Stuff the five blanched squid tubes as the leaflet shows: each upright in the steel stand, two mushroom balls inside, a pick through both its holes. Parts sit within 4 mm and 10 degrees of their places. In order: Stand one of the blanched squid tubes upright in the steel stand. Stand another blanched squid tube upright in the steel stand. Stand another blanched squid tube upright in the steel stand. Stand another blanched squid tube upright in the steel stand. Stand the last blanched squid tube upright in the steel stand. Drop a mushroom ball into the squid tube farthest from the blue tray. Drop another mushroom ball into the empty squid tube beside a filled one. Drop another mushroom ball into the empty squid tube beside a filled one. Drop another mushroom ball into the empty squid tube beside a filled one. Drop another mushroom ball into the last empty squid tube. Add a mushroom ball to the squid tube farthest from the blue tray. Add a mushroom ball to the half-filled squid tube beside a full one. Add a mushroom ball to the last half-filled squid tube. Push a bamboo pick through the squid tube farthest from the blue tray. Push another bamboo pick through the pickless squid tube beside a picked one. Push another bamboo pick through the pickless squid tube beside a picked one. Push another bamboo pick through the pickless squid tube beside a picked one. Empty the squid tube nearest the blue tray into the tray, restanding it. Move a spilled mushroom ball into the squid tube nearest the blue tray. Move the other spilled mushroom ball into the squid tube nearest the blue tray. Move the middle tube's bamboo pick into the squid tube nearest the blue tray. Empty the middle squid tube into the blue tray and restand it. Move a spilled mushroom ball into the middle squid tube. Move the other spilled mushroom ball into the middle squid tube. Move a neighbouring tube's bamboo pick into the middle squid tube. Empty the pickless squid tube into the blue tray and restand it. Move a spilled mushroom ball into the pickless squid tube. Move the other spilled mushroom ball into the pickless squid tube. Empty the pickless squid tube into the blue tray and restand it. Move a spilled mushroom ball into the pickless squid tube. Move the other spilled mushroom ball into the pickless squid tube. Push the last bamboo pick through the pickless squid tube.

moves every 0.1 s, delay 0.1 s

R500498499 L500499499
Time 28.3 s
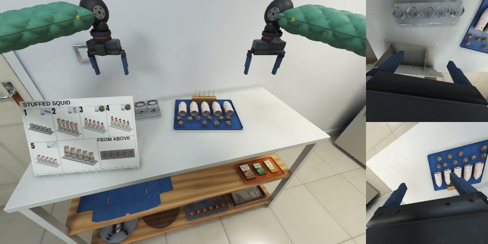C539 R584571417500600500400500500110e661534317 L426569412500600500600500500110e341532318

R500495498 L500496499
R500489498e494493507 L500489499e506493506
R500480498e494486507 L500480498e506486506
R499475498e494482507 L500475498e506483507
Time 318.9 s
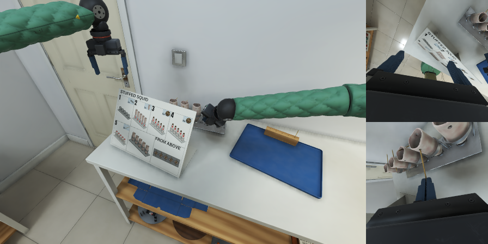C539 R528631412471572562578556472001e653550327 L426569412500600500600500500110e342531318

R504499509
R504499509
R504499508
R504498508
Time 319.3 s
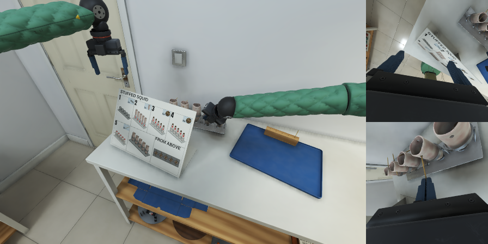C539 R530631416471572562578556472001e653549328 L426569412500600500600500500110e342531318

R504498508500501500500
R503499507
R503499507
R504499508
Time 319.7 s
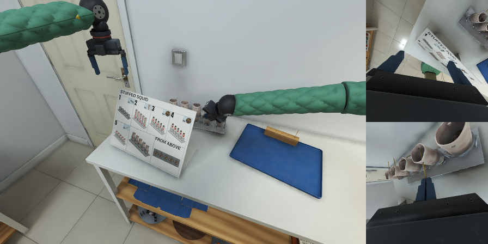C539 R531631420471573562578556471001e652549328 L426569412500600500600500500110e342531318

R505498509
R504498508
R503498507
R503499506
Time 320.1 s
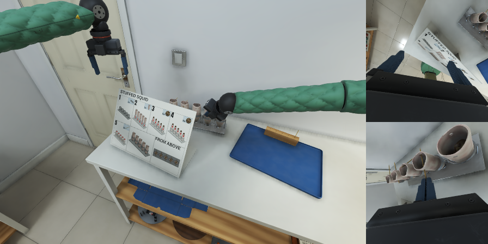C539 R532631424471573562578556471001e652549329 L426569412500600500600500500110e342531318

R502499504
R501499501500500500513
hold
hold
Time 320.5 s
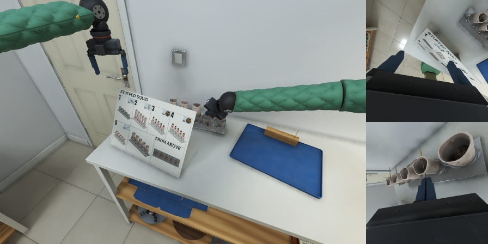C539 R533631426471573562578556471001e651549329 L426569412500600500600500500110e342531318

hold
hold
hold
hold
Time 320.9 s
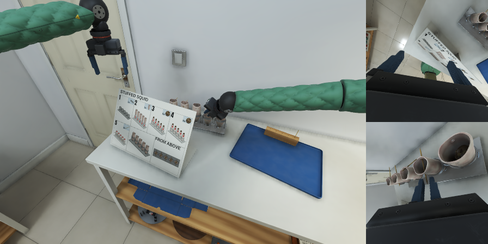C539 R533631426471573562578556471014e651549329 L426569412500600500600500500110e342531318

R504489491e501494499
R509481483501500499507e505489494
R514481482503501495500e508490492
R516490486505502491513e501495498
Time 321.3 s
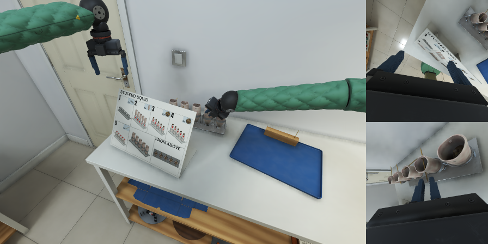C539 R534629424471573562578556471014e654546326 L426570412500600500600500500110e342531318

R514493493507503487500e494494505
R512498496508504484506e488497511
R509499498508504483500
R509499499508504483505
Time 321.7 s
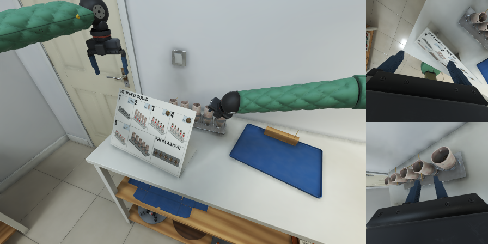C539 R541624420486570570586544473033e654543326 L426569412500600500600500500110e342531319

R510499499509505484500
R510498498509505484506
R510498497509504483500
R509497498509504483506
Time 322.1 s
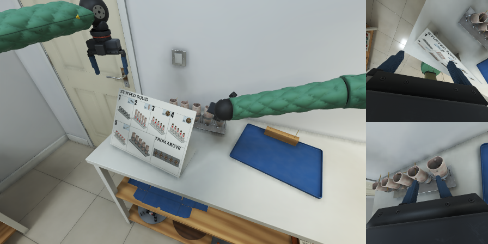C539 R545625419507561579592526471044e649541331 L426569412500600500600500500110e342531318

R509499498509504484500
R509498498508504484506e477498517
R509499498507504487500
R508498498505503490500
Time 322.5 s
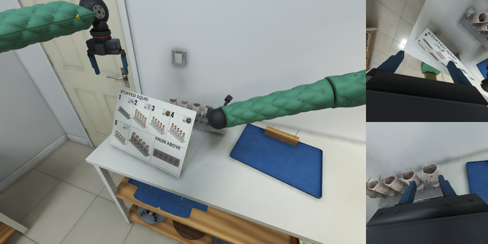C539 R548624419524547585595507469056e642540336 L426569412500600500600500500110e342531318

R506499498503502495500
hold
hold
hold
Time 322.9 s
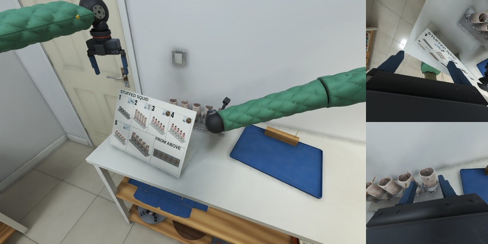C539 R550624419531541586594500466056e639540338 L426569412500600500600500500110e342531318

hold
hold
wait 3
R503504504
R506509510
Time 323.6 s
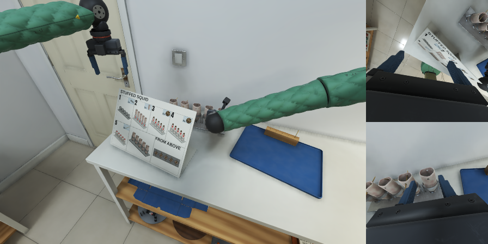C539 R550624419531541586594500466056e639540338 L426569412500600500600500500110e342531318

R508513515
R507513515
R506511513
R505509511
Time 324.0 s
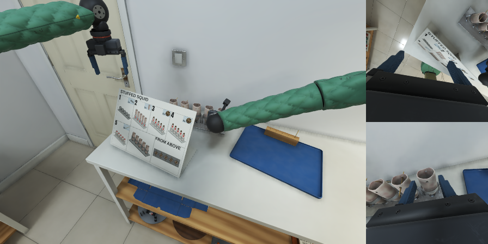C539 R553630425531541586594500466056e638543339 L426569412500600500600500500110e342531318

R505507508
R504506507e492505506
R503503504
R501500501
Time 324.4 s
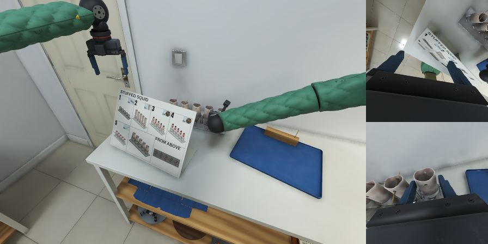C539 R554634429531541586594500466056e638545340 L426570412500600500600500500110e342532318

hold
R501499499500500500486
hold
hold
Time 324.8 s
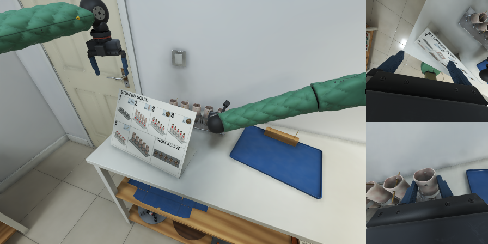C539 R555635429531541586594500466046e637545340 L426570412500600500600500500110e342531318

hold
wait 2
R501494499500500500490
R500490499
R500485499
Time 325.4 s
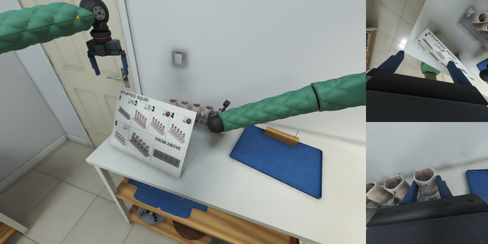C539 R555634429531541586594500466044e637545340 L426570412500600500600500500110e342531318

R500483499500500500490
R501480499500500500490
R501479498500500500490
R501478499
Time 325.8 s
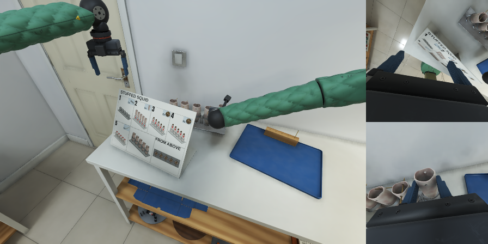C539 R554628429531541586594500466044e639542339 L426570412500600500600500500110e342531318

R500479499
R500479499e498492500
R501479498e499491499
R505479494e503491496
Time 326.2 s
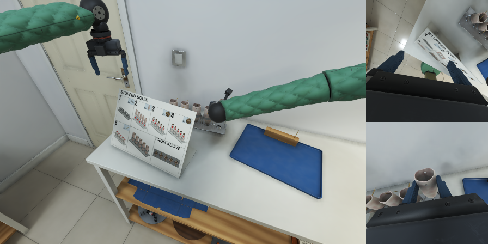C539 R554618429531541586594500466044e640537337 L426570412500600500600500500110e342531318

R509483487499500500500e508494493
R516495477494500502500e516497487
R520510469489500504500e522502483
R523516466485500506500e523502480
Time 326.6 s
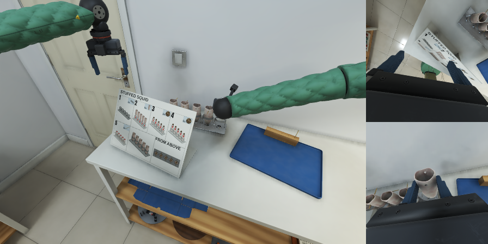C539 R559614422530547583594500466044e645533332 L426570412500600500600500500110e342531318

R520515468483500506500
R520515468482500506500
R519515468483500506500
R519515468483501507500
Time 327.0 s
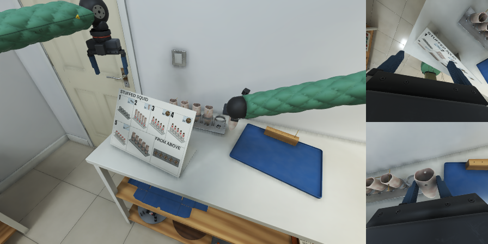C539 R567621409525567570594500466044e656532322 L426569412500600500600500500110e342531318

R518515467482500507500
R518514468483500506500
R519514468483500506500e515502482
R518514468483500506500
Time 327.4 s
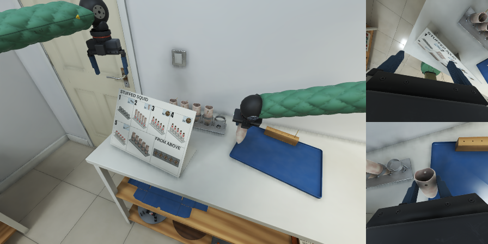C539 R574628396518584551594500466044e666534311 L426569412500600500600500500110e342531318

R518513467483500506500
R518513467483500506500e515519481
R518512467482500506500e515522481
R519513466482500506500
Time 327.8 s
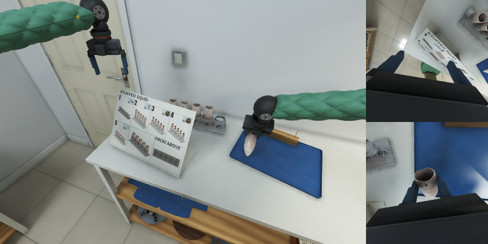C539 R582634382510596528594500466044e674537301 L426569412500600500600500500110e342531319

R518511468484500506500
R519513466486500505500
R518513468488500504500
R512514479488500504500
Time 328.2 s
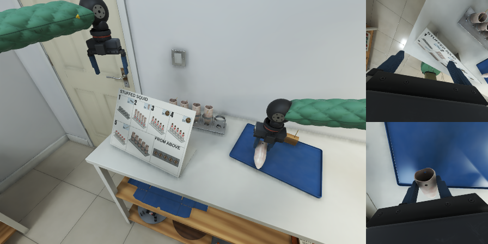C539 R590640369502600506594501466044e681543290 L426569412500600500600500500110e341531319

R504514492486500504500e494502514
R500513500484500505500e487500525
R499512502484500505500
R499511501485500505500
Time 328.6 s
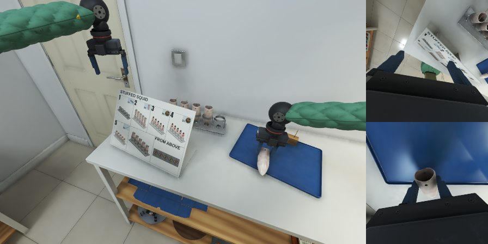C539 R592646366496599489594500466044e680545291 L426569413500600500600500500110e341531319

R499508500486500505500
R500507499487500505500
R501506499488500505500
R500504500488500504500
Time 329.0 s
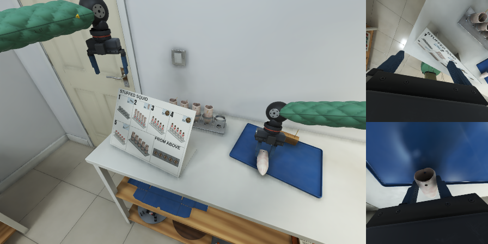C539 R592650366487593466594500466044e677547297 L426568412500600500600500500110e341531318

R500503501489500503500
R499502501491500503500e488504519
R500501500492500503500
R500498500492500503500
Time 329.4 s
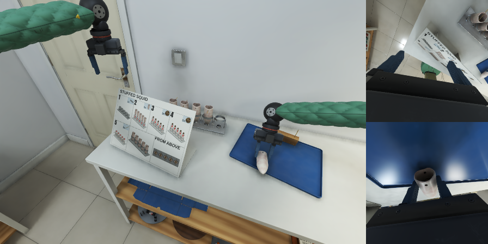C539 R592653367483586452594500466044e674550303 L426569412500600500600500500110e341531318

R500498500492500503500
R500497500493500503500
R500497500493500502500
R500497500493500502500
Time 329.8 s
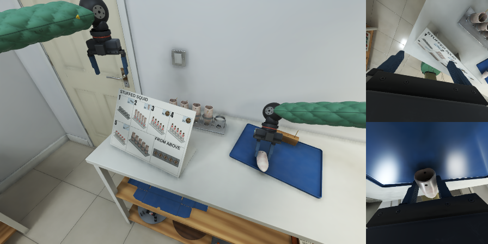C539 R593652367479580443594500466044e672552306 L426569412500600500600500500110e341531318

R500497501493500502500
R500497500493500502500
R500497501493500503500e487504517
R500497500493500503500
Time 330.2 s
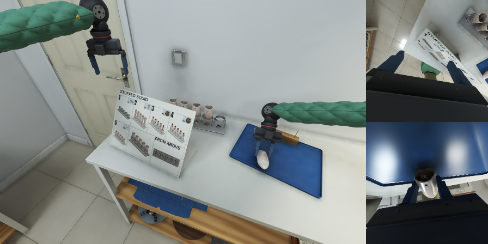C539 R593652368477574436594500466044e670554309 L426569412500600500600500500110e341531318

R500496501494500502500
R500497500496500501500
hold
hold
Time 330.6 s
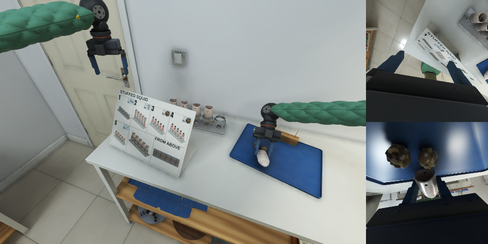C539 R593651368475567430594500466044e668554312 L426569412500600500600500500110e341531318

hold
hold
hold
R498499499
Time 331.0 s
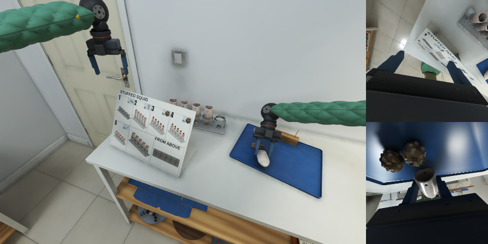C539 R593651368475567430594500466044e668554312 L426569412500600500600500500110e341531318

hold
hold
hold
hold
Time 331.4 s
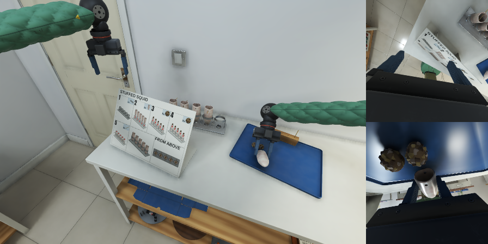C539 R593652368475567430594500466044e668554312 L426569412500600500600500500110e341531318

hold
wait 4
R499486498
R498472499
R495459505e495487506
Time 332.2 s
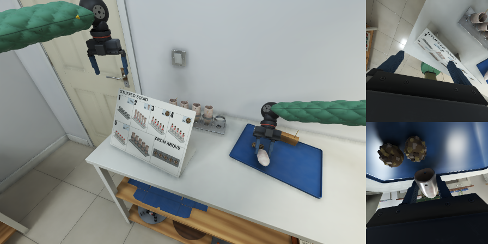C539 R593648368475567430594500466044e668554311 L426569412500600500600500500110e341531318

R490454511502500499500e492482509
R485462516508500497500e491482510
R484476519513500495500
R486486519516499494500
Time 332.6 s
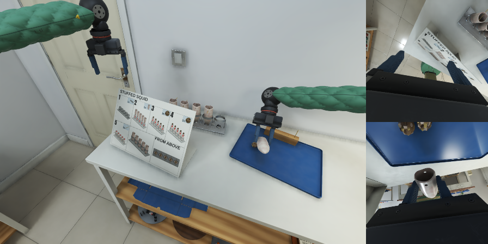C539 R588633374477573436594500466044e668546311 L426569412500600500600500500110e341531318

R488491518518500494500
R489493517519500494500e494489506
R489493516519500494500e494489506
R489493517518500494500e493489507
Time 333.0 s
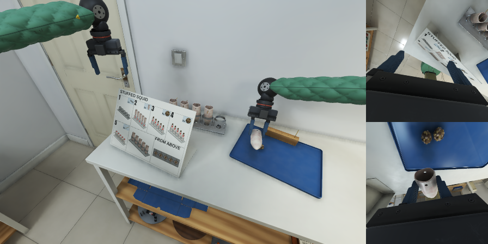C539 R583630382484589456594500466044e667541311 L426569412500600500600500500110e341531318

R489493517518500494500e493491507
R489493517518500493500e492491508
R489493517518500493500e492491508
R490492517518500494500e491491509
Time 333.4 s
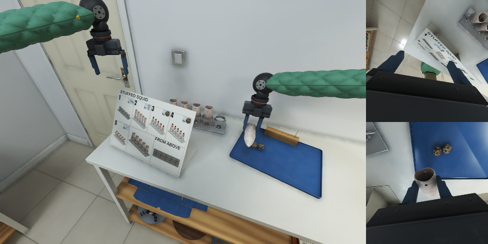C539 R579628390493598481594500466044e666536311 L426569412500600500600500500110e341531318

R490492517518500494500
R489491517518500494500
R489491517518500494500
R489490517518500494500
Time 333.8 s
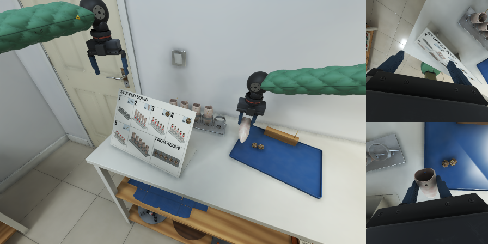C539 R575626396501600504594500467044e664532312 L426569412500600500600500500110e341531318

R489490517519500493500e487492513
R489490517519500493500e486492514
R489490517518500494500e485494515
R490490516517500494500
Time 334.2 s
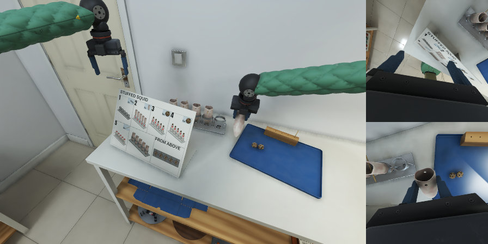C539 R570622405512594533594500467044e661528315 L426569412500600500600500500110e342531318

R489488517518500493500
R489489516518500493500
R489489516519499494500
R490489516518499494500
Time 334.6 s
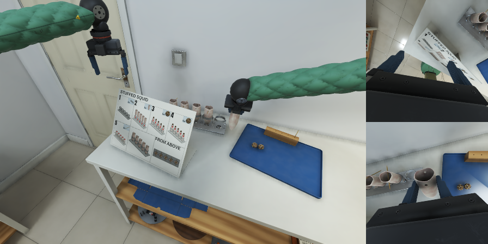C539 R566618412519583553594500466044e656526320 L426569412500600500600500500110e342531318

R490488515518500494500
R489488515518500494500
R489487516519500493500e478503521
R487486518519500493500
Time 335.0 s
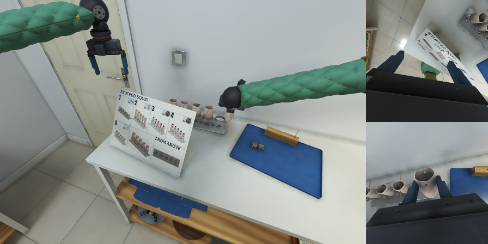C539 R562614419525564573594500467044e651527325 L426569412500600500600500500110e342531318

R485487518517500494500
R485497517512500496500
R488507514506500498500
R494511508
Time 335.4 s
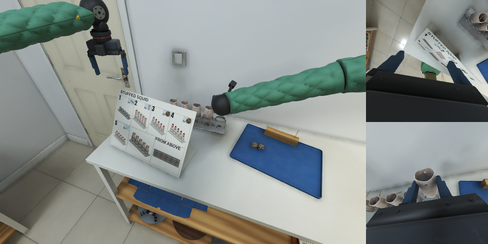C539 R555611428530543585594500467044e643529333 L426570412500600500600500500110e342531318

R498509501
R501506498
R502503498501500500500
R502502499
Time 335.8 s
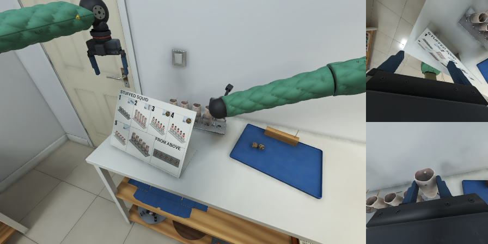C539 R554615429530542586594500467044e640532336 L426569412500600500600500500110e342531318

R501501499
hold
hold
R501499499
hold
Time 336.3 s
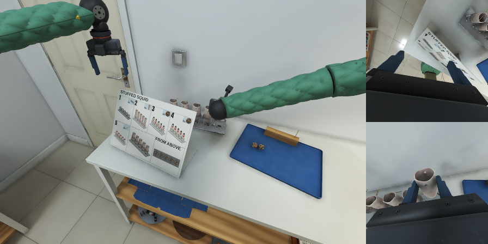C539 R554616429530541586594500467044e640533336 L426570412500600500600500500110e342531318

hold
hold
hold
hold
R502498499
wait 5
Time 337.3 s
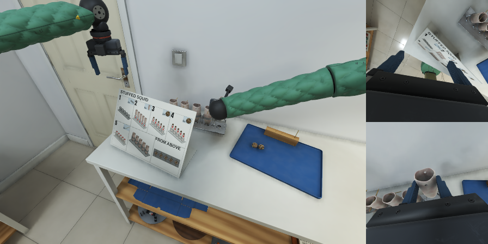C539 R554616429530541586594500467044e640533336 L426570412500600500600500500110e342531318

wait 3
R501503499
R501507499
R501510499501501500500e491508508
R501511499
R501512499
